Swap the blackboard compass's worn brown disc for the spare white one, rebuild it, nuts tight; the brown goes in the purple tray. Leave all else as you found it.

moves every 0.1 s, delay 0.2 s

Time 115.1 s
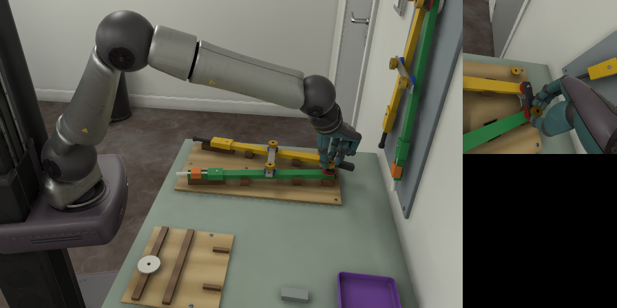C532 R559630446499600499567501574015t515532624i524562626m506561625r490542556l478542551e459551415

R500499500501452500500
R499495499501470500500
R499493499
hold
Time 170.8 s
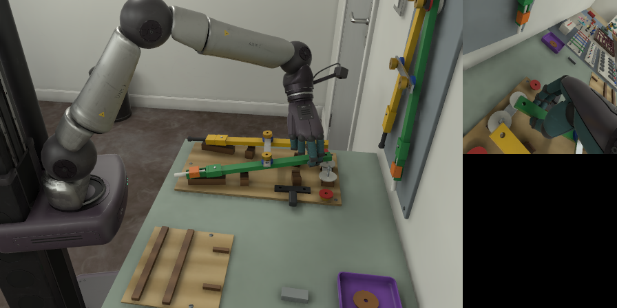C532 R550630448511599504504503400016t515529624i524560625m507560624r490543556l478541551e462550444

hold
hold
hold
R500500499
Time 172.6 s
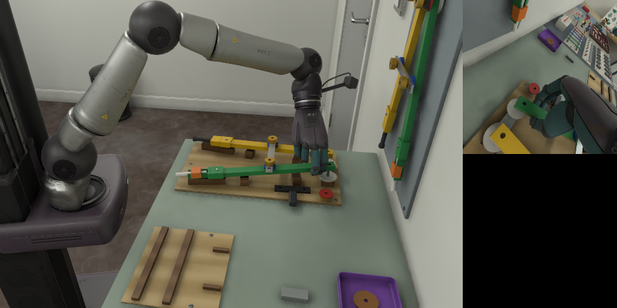C532 R551633445507600503500503400016t515529624i524560625m507560624r490543556l478541551e465552444

R500508502489500504500
R500508502490500504500
R500508501
R499505499498500502500
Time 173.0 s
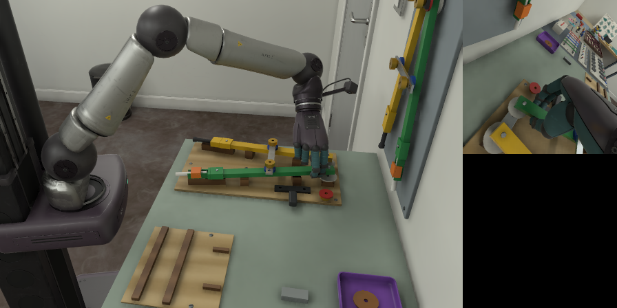C532 R551636446503600494500494400016t515529624i524560625m507561625r490543556l478541551e468554447

R499502499
hold
hold
Rt501513496i499494498m499495498
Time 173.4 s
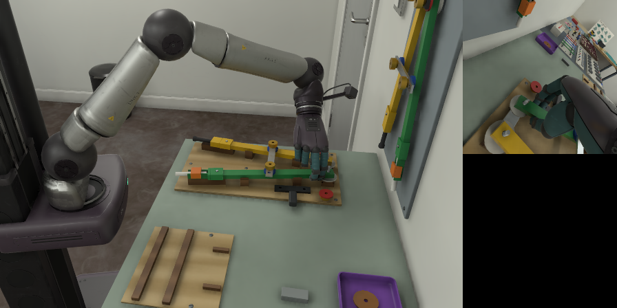C532 R551638446500600491500491400017t515529624i524561625m507561625r490543556l478541551e470557449

Rt500499500i500499500m500499500
Rt500498500i500502500m500502500
Rt500496500i500504500m500504500
Rt500496500i500505500m500505500
Rt500497500
Rt500499500i500503500m500503500r500499502l500499501
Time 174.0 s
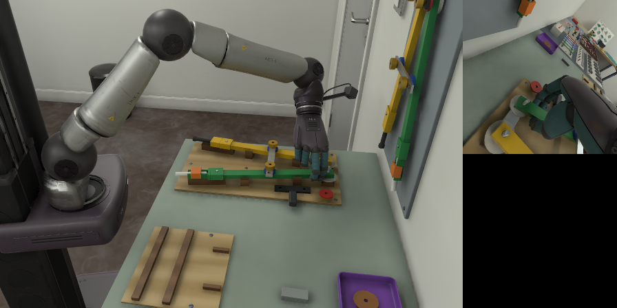C532 R551638446500600491500491400023t515526624i524564625m507564625r490543556l478541551e470557449

R499500499t500501500r500498506l501498505
R499495499t500498500i500505500m500504500r500499504l500499504
R499487499t500498500i500504500m500504500r501497504l500499503
R502478505t500494500i500507500m500507500r501498504l500500502
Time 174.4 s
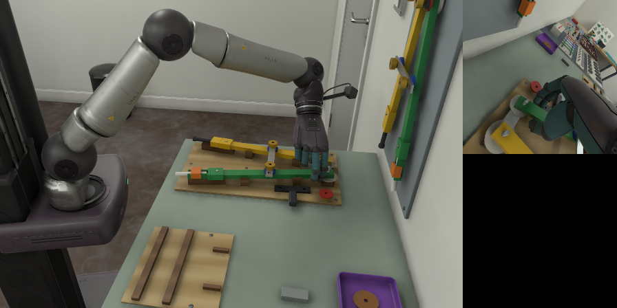C532 R551638446500600491500491400029t515524624i524567625m507568625r490542558l478540552e470557449

R505473515501499500500
R511476532503497500500r500500502l501500502e507508508
R518485550505494500500r499501502l501499503
R522495560506493500500
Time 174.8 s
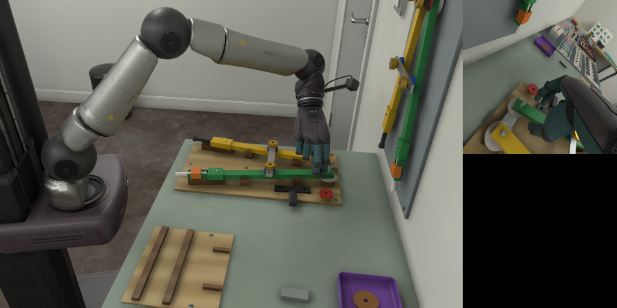C532 R551632448500600492501492400040t515519624i524574625m507574625r491539564l478540556e469556450

R522504562505493500500l500500502
R517511550504495500500r500500501
R511517532503496500500
R505517515
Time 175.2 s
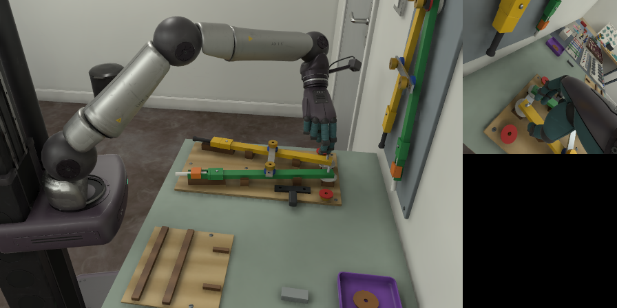C532 R558629466500600497508497400042t515518624i524575625m507575625r490540566l479539559e474563456

hold
hold
hold
hold
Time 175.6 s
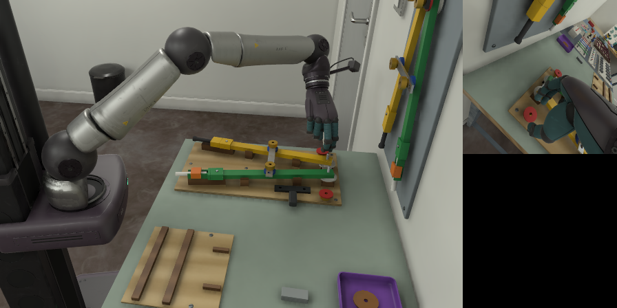C532 R561634475500600500511500401042t515518624i524575625m507575625r490540566l478539559e478569461

R499505499
R499511498t500505500i500495500m500495500
R499515498
R499514498i500495500m500495500
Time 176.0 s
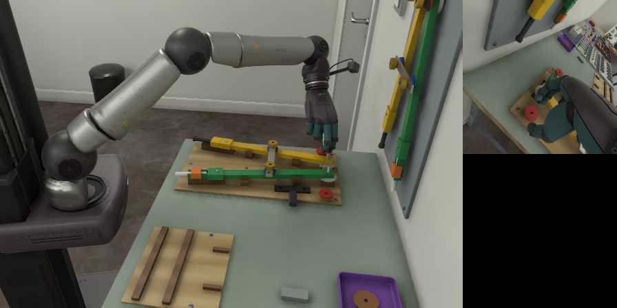C532 R561636475500600500511500401041t515519624i524574625m507574625r490540566l478539559e478569461

R499509499t500504500i500495500m500495500
Rt500504500i500495500m500495500
R499501499t500504500i500495500m500495500
Rt500504500i500495500m500495500
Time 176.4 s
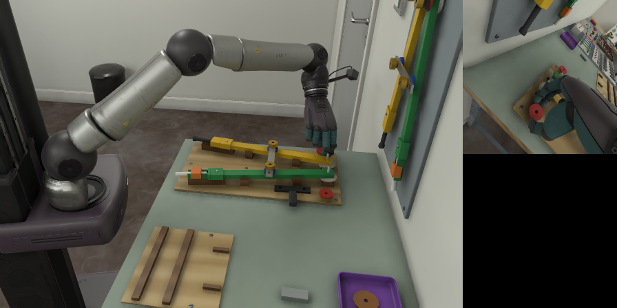C532 R561640475500600500511500401029t515524624i524568625m507568625r490540566l478539559e478570461

Rt500501500i500499500m500499500
Rt501506499i499498499m500498499r500500499l500500499
Rt501511497i499496498m499497498r500500497l501500497
hold
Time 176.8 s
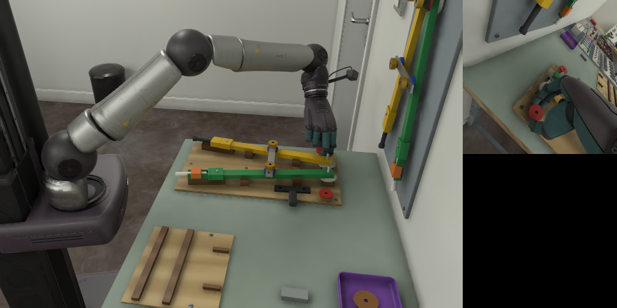C532 R561640475500600500511500401026t515525625i524566626m507565626r490540566l478539559e478570461

R499496499t501511498i499494499m500495499r500500497l501501497
R499490499i499493499m500495499r500500497l501501498
R499480498l500500498
R499471496r500500497l500500498
